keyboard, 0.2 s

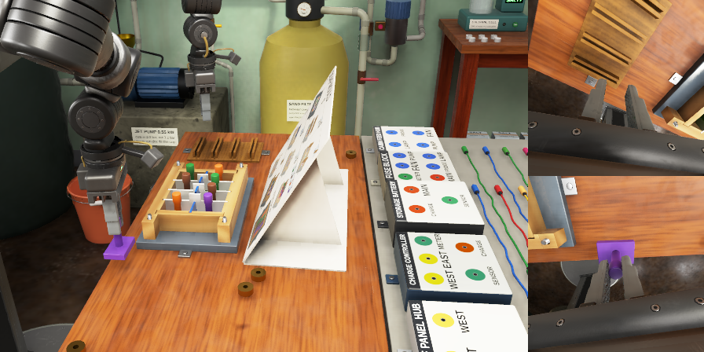R -267 512 829, 0 100 0, 7 0 -100, 17. L -156 502 1340, 0 100 0, 19 0 -98, 27. Base. Camera 624, -1 45 89, 100 2 0

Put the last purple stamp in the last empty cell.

R> d4 r26 w10 e4 x4
